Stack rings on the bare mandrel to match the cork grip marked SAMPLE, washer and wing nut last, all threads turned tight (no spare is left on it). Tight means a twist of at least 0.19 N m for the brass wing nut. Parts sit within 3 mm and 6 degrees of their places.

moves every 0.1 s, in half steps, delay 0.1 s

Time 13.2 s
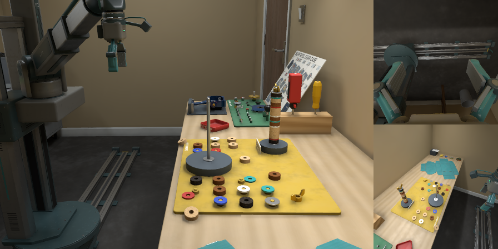C518 R447532493500600500496500400096e431485510

hold
B500498501
B500492503
B500484505
B500475508
B499467511
B499459514
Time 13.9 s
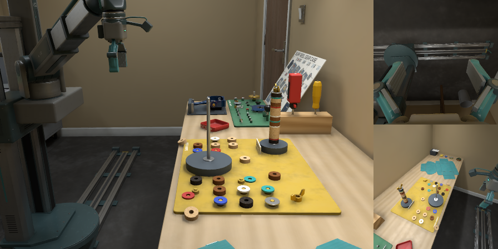C518 R449532488500600500497500400096e433485504

B499452516
B498446519
B497441521
B496436522
B495432523
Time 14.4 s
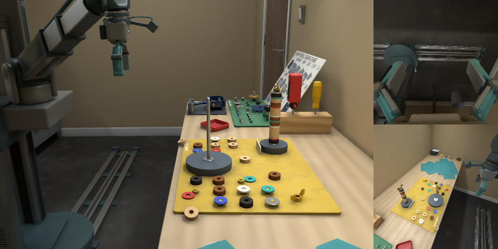C518 R455532470500600500504500400096e439485483

B493428524
B491426525
B490425526
B490426526
B488426526
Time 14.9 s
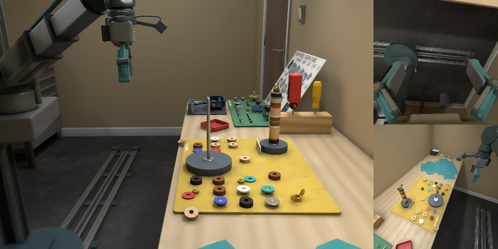C518 R462532445500600500513500401096e445485456

B486428525
B485431524
B486435523
B486440521
B486445519
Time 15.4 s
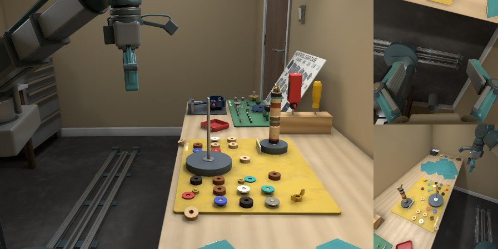C518 R469532421500600500521500402096e450485432

B486451517
B487458516
B489465513
B492472510
B494480507
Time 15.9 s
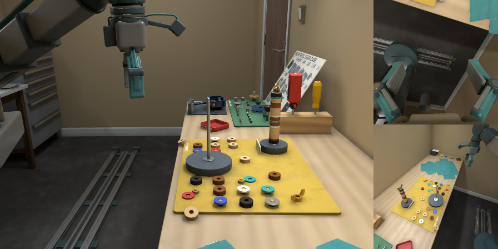C518 R472532406500600500527500404096e453485417

B496488504
hold
hold
hold
hold
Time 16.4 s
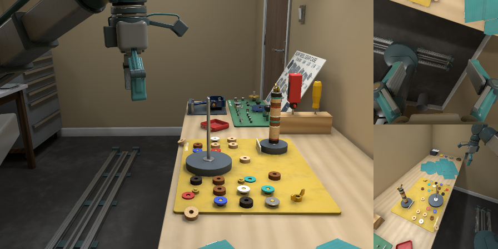C518 R473532404500600500527500404096e453485415

hold
hold
R511524517502498492460
R522548535507494486460
R537580558509490477460
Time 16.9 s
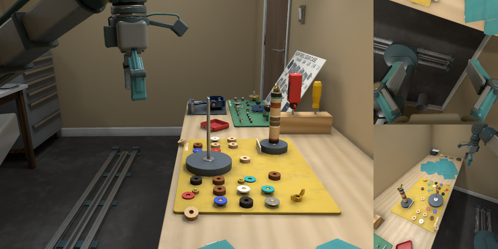C518 R474534405502600501528500404096e452488416

R544596573512488471460
R549606579514486467460
R549608583516486467472
R551610583516484465500
R551610581514486465500
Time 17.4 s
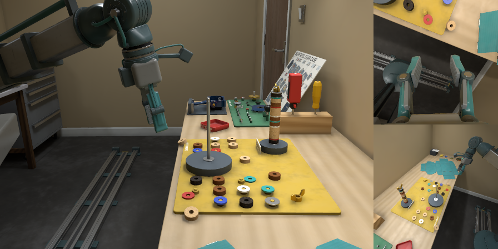C518 R483554420522597511537502407042e449508425

R551610581514486465500
R551608583514486465500
R549606581516486465500
R547602579514486467500
R540588567512488473500
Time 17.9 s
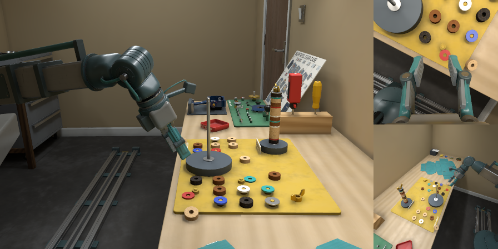C518 R494577437543587524547502412042e447533434

R531570552509492479500
R518542531507496486500
R509520515
hold
hold
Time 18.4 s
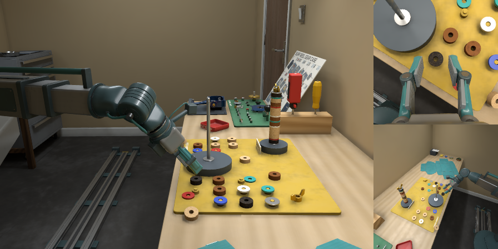C518 R499589446551580531551500414042e447543437

hold
R510518507
R517538511500498500500
R521554513
R515554509
R508536504
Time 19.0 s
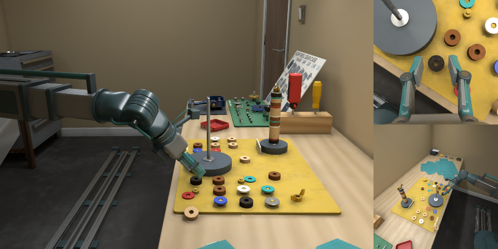C518 R502595447551580532552500415042e449549438

hold
hold
R500500500498500500482
hold
hold
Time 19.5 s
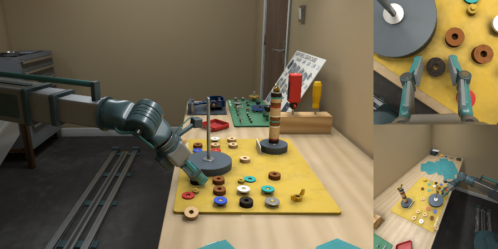C518 R502598448551580531552500415039e450551439

hold
hold
hold
R500500500500500500492
hold
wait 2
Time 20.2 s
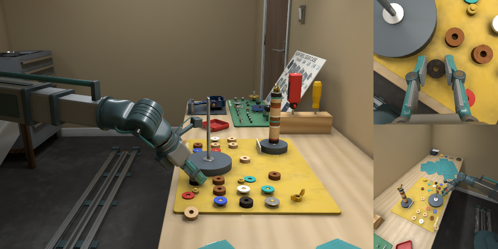C518 R502598448551580531552500415029e450551439

hold
hold
R500480502500502500500
R500454504500504500500
R499418514500512500500
R499392524500522500500
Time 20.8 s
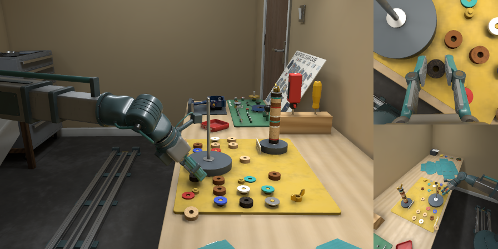C518 R502592448552580530550500413029e449546440

R500374534500530500500
R500368540500536498500
R499366542500538498500
R499368542500538498500
R503368546500540500500
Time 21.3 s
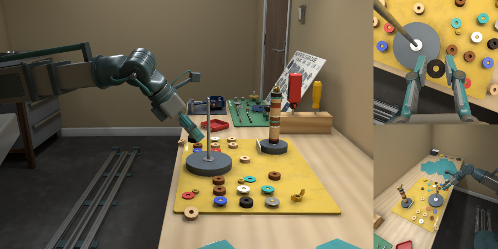C518 R502565456558580516527499404029e445523454

R511374551502540500500
R530388560500542500500
R546408567500540500500
R554440563500534500500
R551470551500524498500
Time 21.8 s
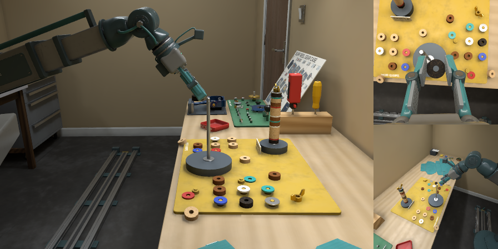C518 R508542468560580499499499400029e451504472

R534492532
R517500515
hold
hold
hold
R502508498
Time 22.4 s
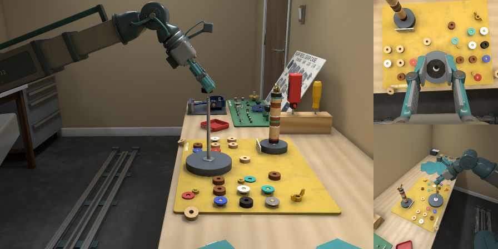C518 R512541472560580496494499400029e454504476

R504516498
R506522498
R504520498
R500516500
R500520500
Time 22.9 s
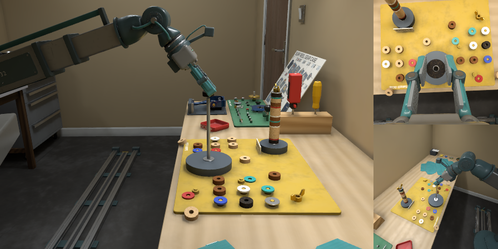C518 R513545472560580496494499400029e455507476

R500536500
R500560500
R500588500
R498608500
R500620500
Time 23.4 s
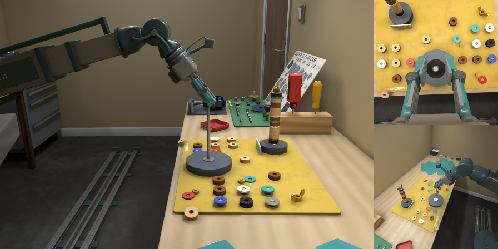C518 R513556472560580496494500400029e454518476

R500624500
R500626500
R500622500
R498608500
R498586500
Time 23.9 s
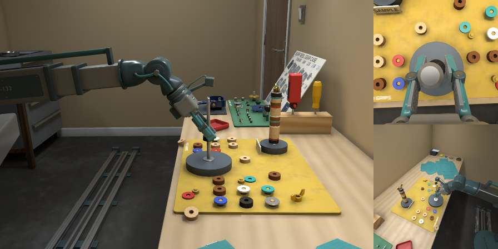C518 R513582472560580496494499400029e454539476

R498556500
R500530500500500502513
hold
hold
hold
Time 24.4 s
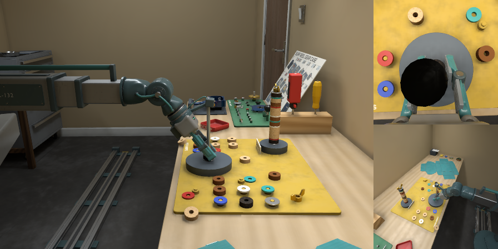C518 R513591472560580496494500400038e454546476

hold
hold
R474492500
R450486505
R433478520500490500500
R440478538500478500500
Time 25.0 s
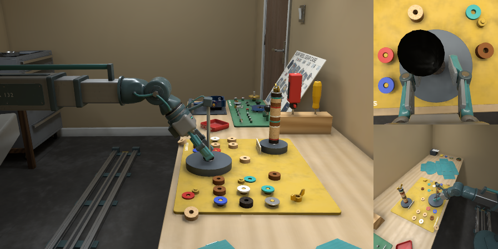C518 R508590472560580496494500400043e448544477

R463482552500464500500
R487488557500458500500
R509492557500454500500
R523496555500454500500
R533498550502454500500
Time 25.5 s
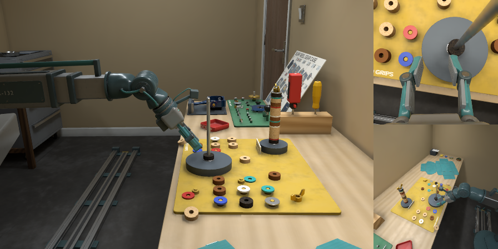C518 R503587483559580511520499402043e445542478

R541498547502454500500
R550500541502454500500
R556502537500456500500
R550504529500462500500
R541502522500472500500
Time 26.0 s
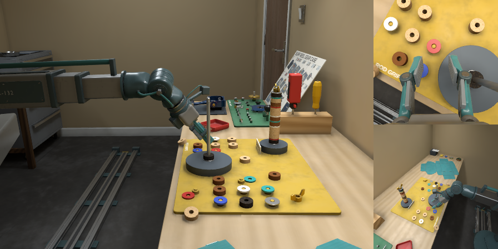C518 R512587492552580530550500414043e460542477

R523500513500484500500
R512500507500492500500
hold
hold
hold
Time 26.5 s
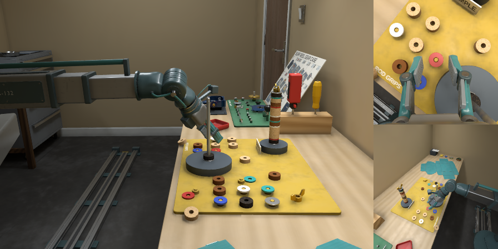C518 R517587495549580535559500419043e464542476

R508520506
R515540511
R519556513
R515556511
R508540506
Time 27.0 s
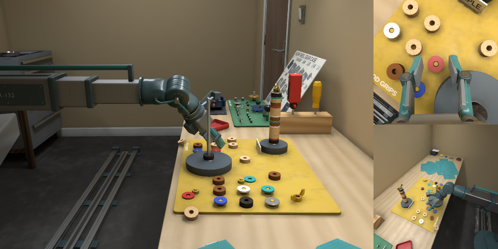C518 R519594496549580535559500419043e467548478

hold
hold
R500500500500500500481
hold
hold
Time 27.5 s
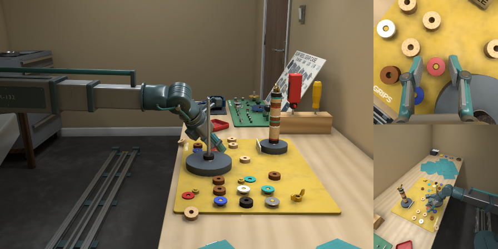C518 R520597497549580535559500419042e467550478

hold
hold
hold
hold
hold
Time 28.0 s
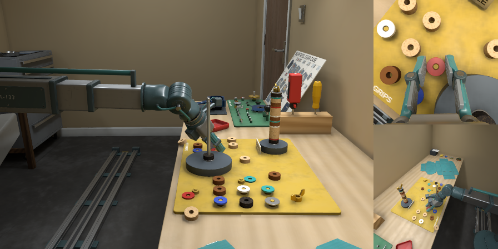C518 R520597497549580535559500419031e467550478

R500494500500500500490
R500486500
R500464498500502500500
R502438496500506500500
R504408492500518500500
R509384489500530500500
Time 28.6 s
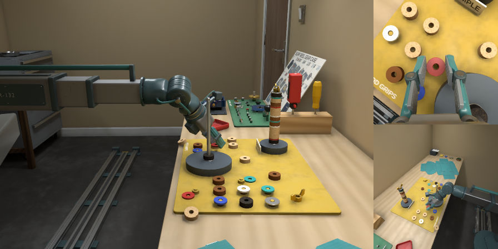C518 R520588496550580534556500417031e467543478

R511372485500540500500
R511368481500544500500
R509370477500546500500
R506374470500548500500
R495384458500548500500
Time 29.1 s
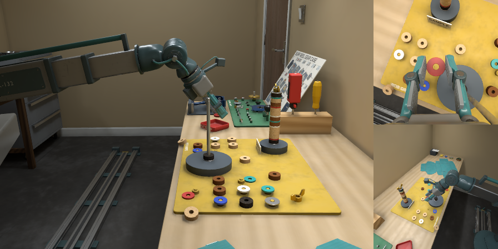C518 R522561492557580517528500404031e465520483

R483396443500546498500
R467418424500544498500
R455442411500540498500
R453468417500532500500
R460486433500522500500
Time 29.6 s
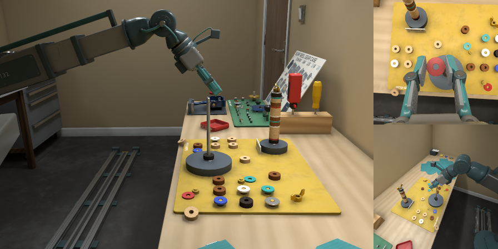C518 R516545479560580500500500400031e459507481

R474496462
hold
hold
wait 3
R500504500
R500510500
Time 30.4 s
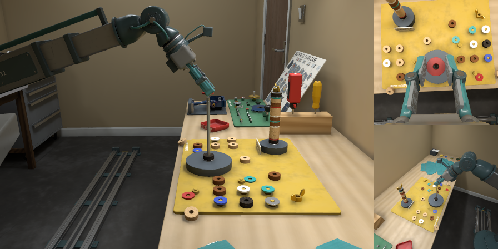C518 R512544472560580496493500400031e454506476

R500514500
R500514500
R500516500
R500520500
R500534500
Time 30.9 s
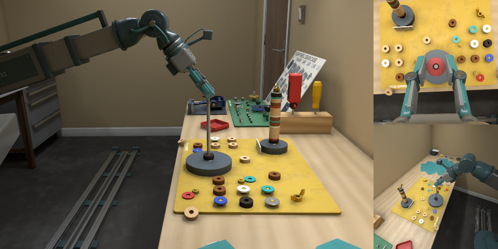C518 R512547472560580496493500400031e454508476

R500552500
R500578500
R498598500
R498612500
R498616500
